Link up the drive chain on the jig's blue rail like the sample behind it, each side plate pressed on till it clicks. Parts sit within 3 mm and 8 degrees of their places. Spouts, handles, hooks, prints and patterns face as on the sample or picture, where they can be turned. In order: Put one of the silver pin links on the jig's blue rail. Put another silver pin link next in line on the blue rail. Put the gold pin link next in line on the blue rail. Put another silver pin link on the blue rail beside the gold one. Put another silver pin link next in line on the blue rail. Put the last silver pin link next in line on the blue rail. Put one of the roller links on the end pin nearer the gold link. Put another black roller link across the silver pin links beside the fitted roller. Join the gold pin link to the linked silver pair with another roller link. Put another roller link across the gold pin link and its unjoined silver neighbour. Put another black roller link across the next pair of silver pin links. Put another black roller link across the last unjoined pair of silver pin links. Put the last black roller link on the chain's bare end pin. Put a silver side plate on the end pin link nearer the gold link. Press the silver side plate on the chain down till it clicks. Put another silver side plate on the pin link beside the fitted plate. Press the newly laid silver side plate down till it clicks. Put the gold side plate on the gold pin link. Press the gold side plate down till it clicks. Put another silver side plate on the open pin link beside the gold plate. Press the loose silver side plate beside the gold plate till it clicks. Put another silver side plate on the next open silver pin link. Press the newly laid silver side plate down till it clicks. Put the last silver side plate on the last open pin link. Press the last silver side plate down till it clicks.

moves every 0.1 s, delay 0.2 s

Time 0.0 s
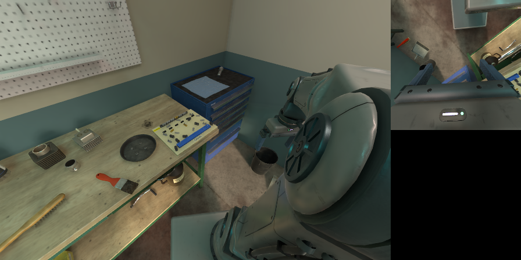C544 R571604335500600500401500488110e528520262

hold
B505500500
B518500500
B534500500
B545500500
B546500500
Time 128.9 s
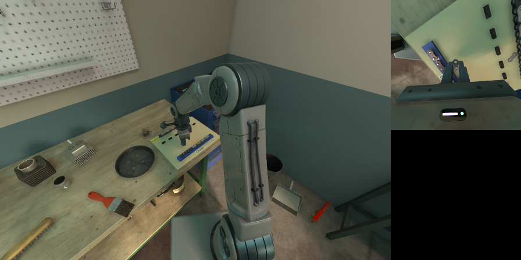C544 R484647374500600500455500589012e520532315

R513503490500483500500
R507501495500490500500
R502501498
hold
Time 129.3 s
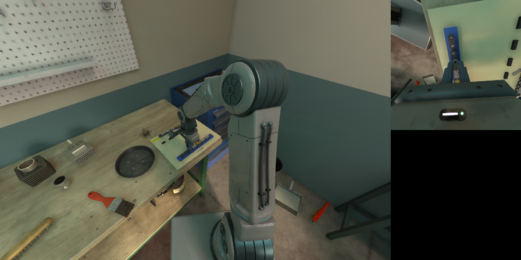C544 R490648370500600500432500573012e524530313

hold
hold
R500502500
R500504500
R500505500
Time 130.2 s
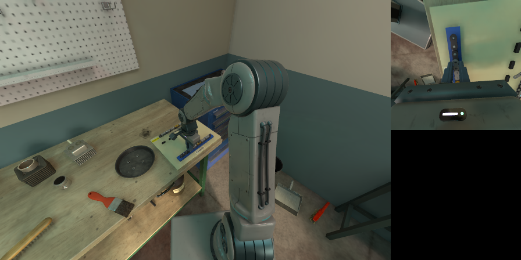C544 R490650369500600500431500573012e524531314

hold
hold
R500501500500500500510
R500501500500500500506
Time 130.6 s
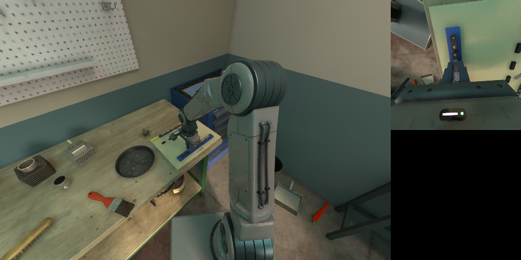C544 R490650369500600500431500573012e524531314

hold
hold
R500498500
R500495500
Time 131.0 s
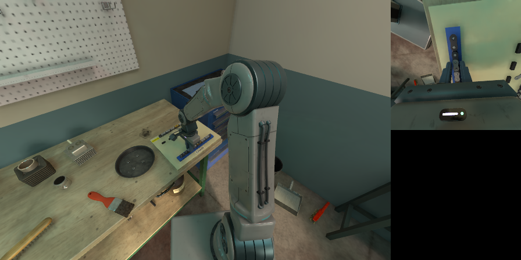C544 R490651369500600500431500573018e524531314

R501494501
R501496500
R500498500
hold
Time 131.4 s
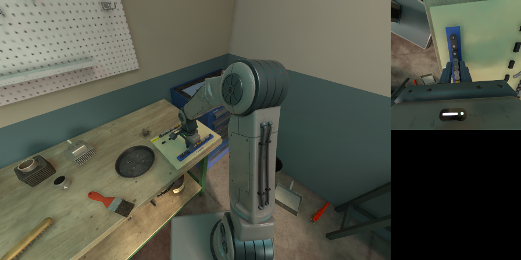C544 R490649369500600500431500573018e524531313

hold
R500500500500500500490
hold
hold
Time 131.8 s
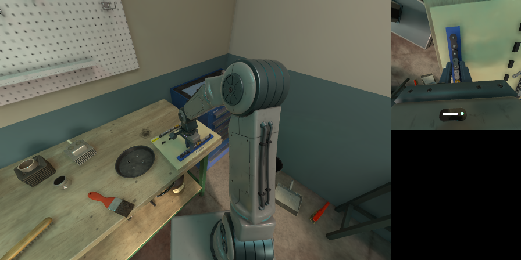C544 R490649369500600500431500573013e524531313

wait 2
R501503500
R501506500
R500508500
R500509500
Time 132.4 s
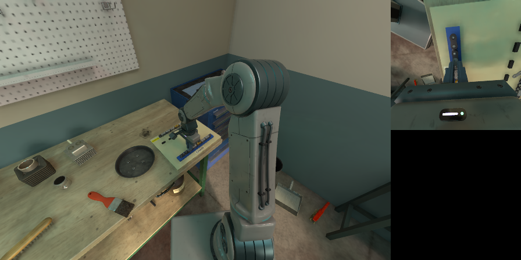C544 R490649369500600500431500573007e524531314

R500513500
R500516500
R500518500
R500520500
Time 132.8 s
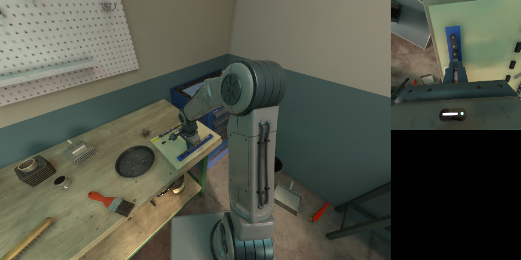C544 R490650370500600501431499573007e523531315

hold
hold
R500512500
R500504499e503501501
R500500499
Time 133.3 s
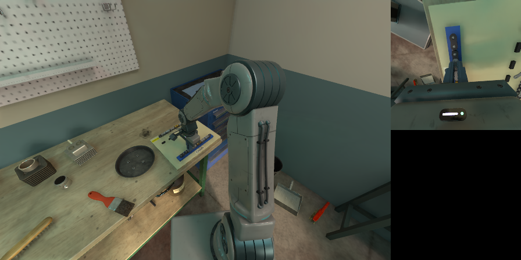C544 R490650370500600501431499573007e523531315

R499497501
R496493509500505500500
R492491519500511500500
R487493533500519500500
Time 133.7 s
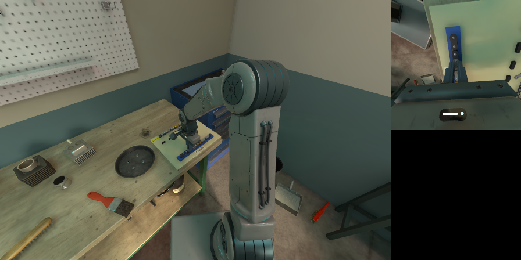C544 R490649370500600500432500573007e524531314

R481495544500525500503
R478498552500529500503
R477500555500531500497
R478503553500530501500
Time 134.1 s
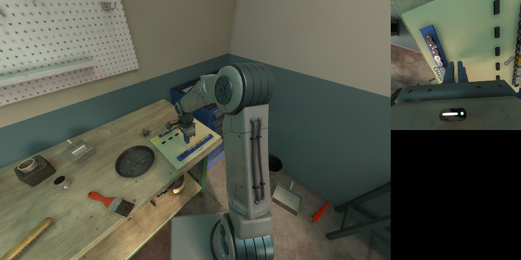C544 R484646385500600500457500590010e518538324

R480505549501528501500e482532531
R484506540501523500500
R488506532501518500500
R491504520500511500500
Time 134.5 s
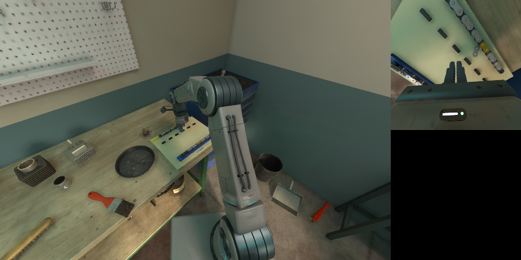C544 R475648407500600500498500600004e510552337

R496502511500506500500
R498501504501503500500
R499500501
hold
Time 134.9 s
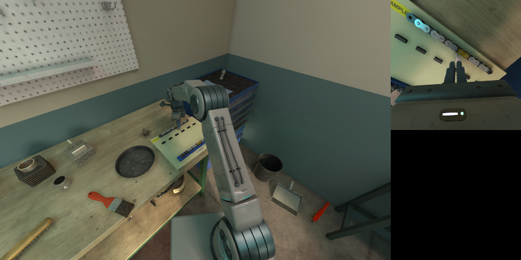C544 R472650414500600499513500599004e507557341

hold
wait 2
R500504500
R500507500
R500507500
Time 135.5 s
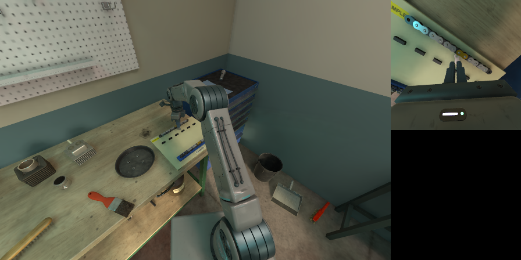C544 R472650414500600500514500599004e507557341

R500505500
R501506500
R501509500
R500511500
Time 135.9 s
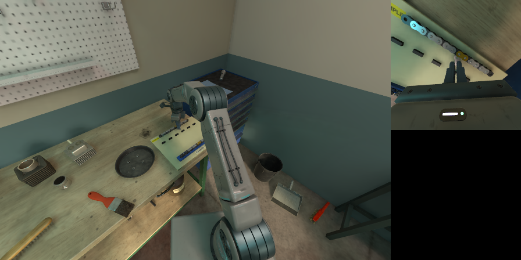C544 R472652414500600500514500599004e506558341

R500510500
R500507500
R500505500
R501505499
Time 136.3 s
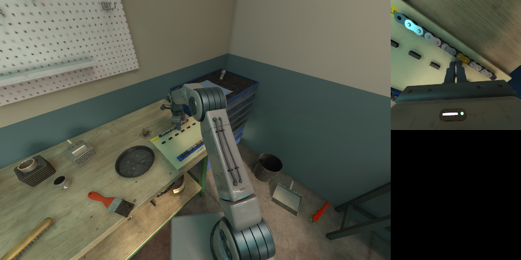C544 R472656414500600500514500599004e506559342

R501505497
R501505496
R502505494
R502505494
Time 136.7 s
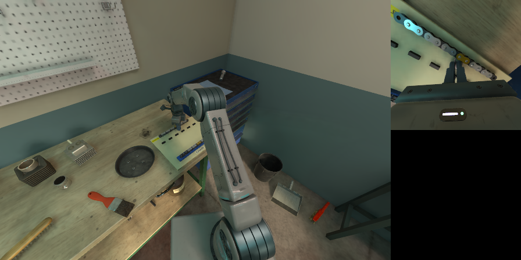C544 R472656414500600501514499599004e506559342

R502505494
R501505495
R501505495
R501502496
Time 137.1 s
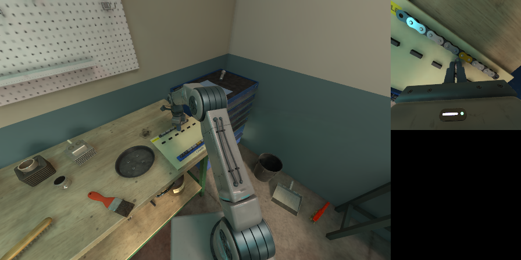C544 R472656413500600501514499599004e506557341

R501498497
R500490499
R500482501
R499482503
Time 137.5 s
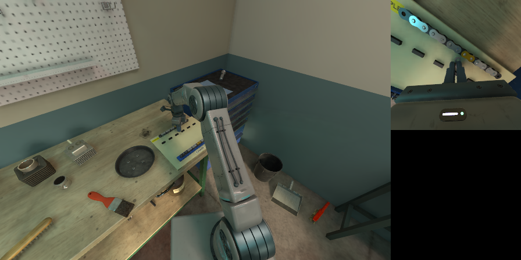C544 R473656411501600500514499599004e506556340

R499488505499500501515
R499495504
R500500502500500500500
R500502500
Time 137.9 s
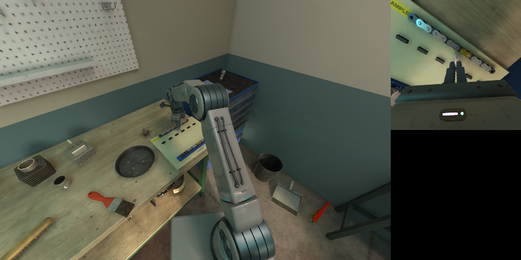C544 R472649413500600500514500599019e507556340

hold
hold
hold
hold
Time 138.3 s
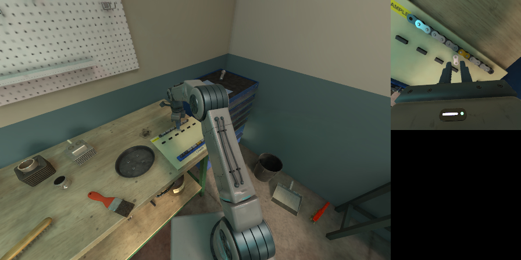C544 R472650413500600500514500599019e507556340

hold
R500506500500501500500
R500512499
R500516499
R500514500
R500510500
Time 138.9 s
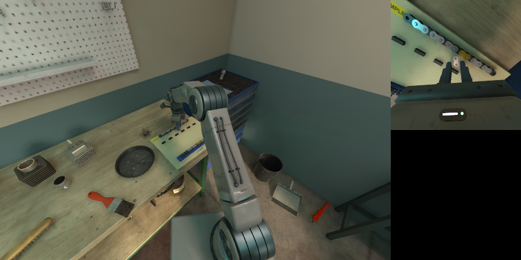C544 R472654413500600500515500599019e506557341

R500506500500500500481
R500503500
hold
hold
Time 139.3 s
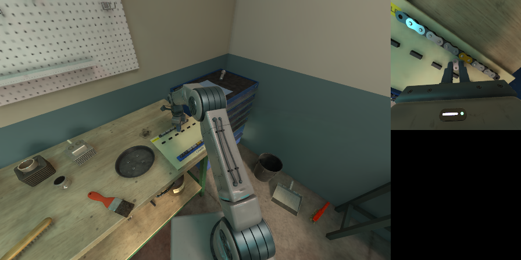C544 R472657413500600500515500599012e506558342

R500499500
R500488500
R501476498
R503476490500495500500e509484489
R506484479500489500500e512479486
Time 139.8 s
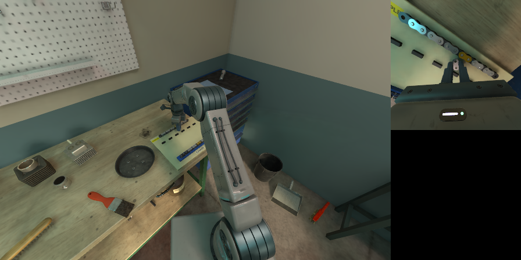C544 R472652413500600500515500599012e506556340

R509491465500481500500e515472478
R512493451500475500500e517467471
R515496443500470500500e520466466
R516498440500468499500e519469465
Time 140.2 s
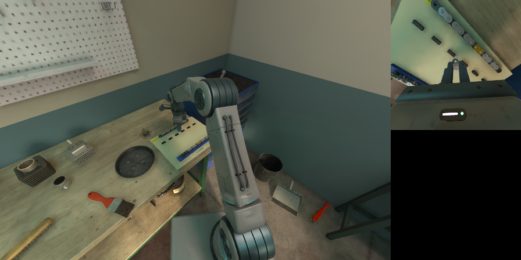C544 R475647399500600500489500599012e513545331

R515501442500469499500
R513502446499472500500
R511503456499477500500
R509504466499482499500
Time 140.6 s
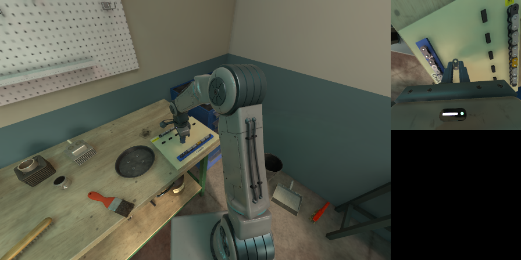C544 R482647375500600501447499585012e520533316

R506503478500488499500
R503502488500494500500
hold
R501500499499499500500
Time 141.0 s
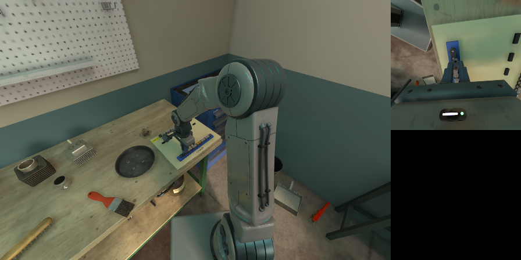C544 R484648364500600501432500573012e522529310

hold
R500500500500500500500
hold
R500502500
R500504500
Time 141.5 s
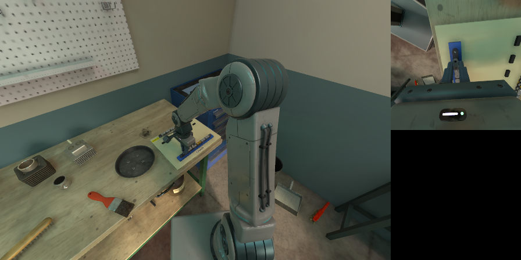C544 R484648364500600500431500572012e522530310

R500505500
R500504500
R500503500
R500503500
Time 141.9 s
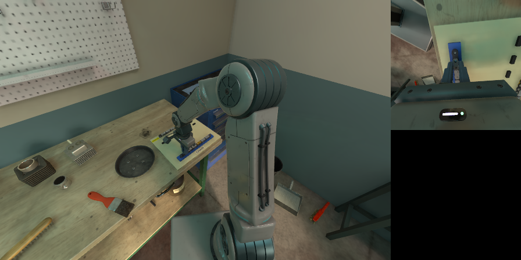C544 R484649364500600500431500573012e521530311

hold
R500501500
hold
hold
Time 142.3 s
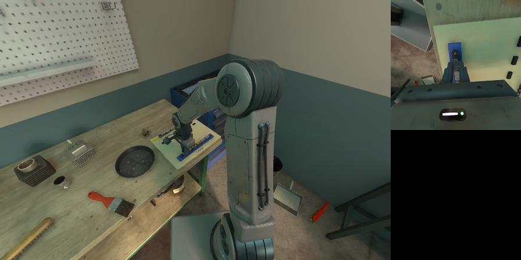C544 R484650364500600500431500573012e521530312

R500501500500500500510
R500501500500500500506
hold
hold
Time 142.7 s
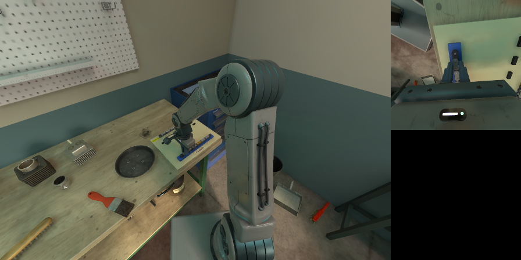C544 R484650364500600500431500573018e521530312

R500498500
R500495500
R499494500
R500496500
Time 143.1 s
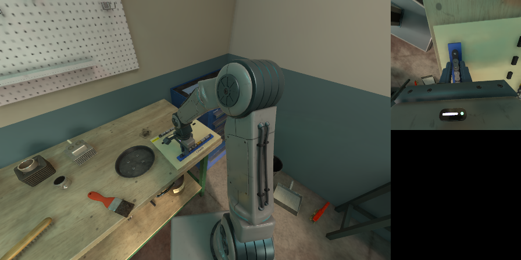C544 R484650364500600500431500573018e521530311

R500498500
hold
hold
R500500500500500500490
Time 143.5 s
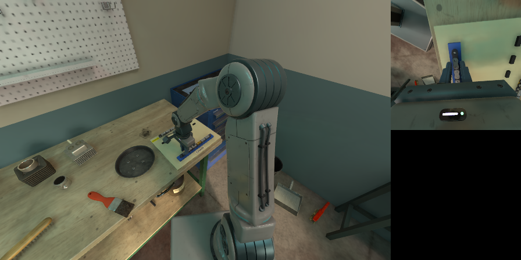C544 R484649364500600500431500573018e522530311

hold
hold
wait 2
R500503499
R500506499
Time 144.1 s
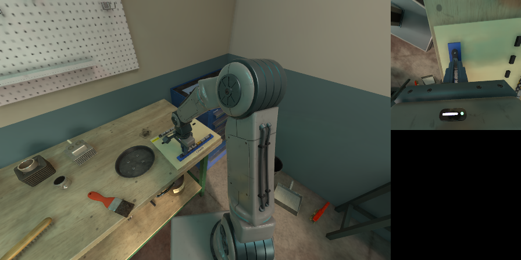C544 R484649364500600500431500573007e521530311

R500508500
R500509501
R500513501
R500517500
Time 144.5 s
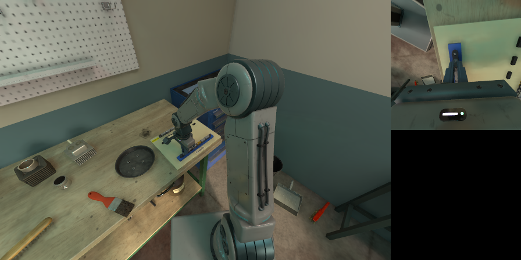C544 R484650364500600500431500573007e521530312

R500519500
R500520500
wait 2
R499501502500500500500
hold
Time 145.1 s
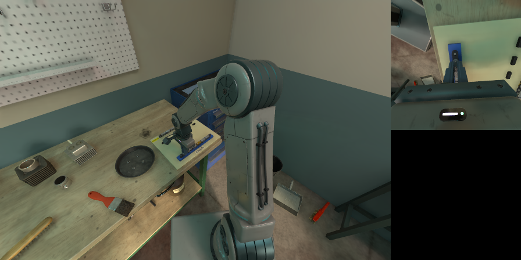C544 R483650365500600501431499573007e520531313

R499502502
hold
hold
R500501500
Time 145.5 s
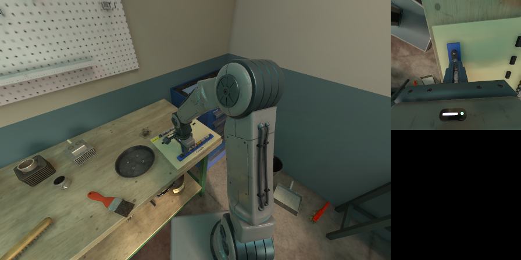C544 R484650364500600501431499573007e521530312

R500500500
R500498500499500500500
R500494499
R502486500
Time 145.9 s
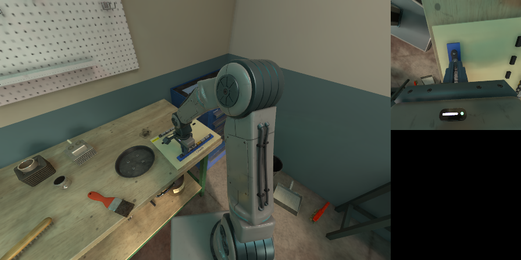C544 R484650364500600501431499573007e521530311

R506478500
R511467501
R514460501500500500540
R515458501500500500540
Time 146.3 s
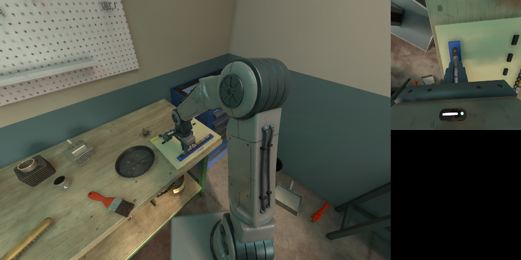C544 R485643364500600500431500573007e523527305

R515461501500500500540
R514468501500500500523
R512476501
R508485501
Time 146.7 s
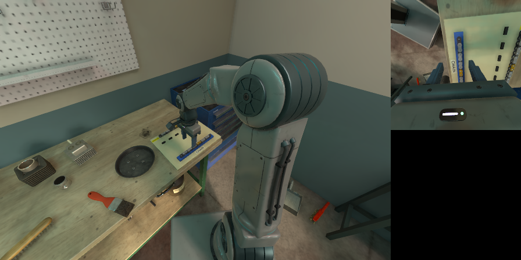C544 R492626365499600501431499573070e526523294

R504491500
R502496500
hold
hold
